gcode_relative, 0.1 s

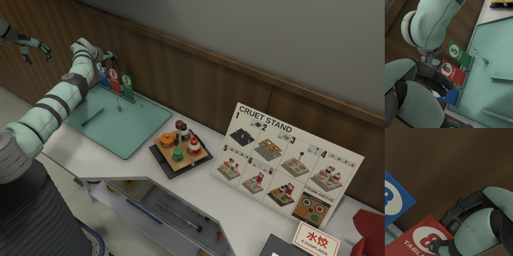R 683 64 954, 12 -1 -99, 99 -2 12, 20, tips 13 23 105, 17 55 105, 3 56 105. L 443 174 1091, 0 0 -100, -82 58 0, 51, tips 12 -8 104, 18 -71 105, 3 -71 105. Base. Camera -38 -855 1765, 56 37 -74, 55 -83 0

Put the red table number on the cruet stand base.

T1 G91 G1 X0.4 Y0.1 Z-2.8 A0.0 B0.0 C0.0 S20.3
T2 G91 G1 X0.0 Y0.0 Z0.0 A0.0 B0.0 C0.0 S51.0
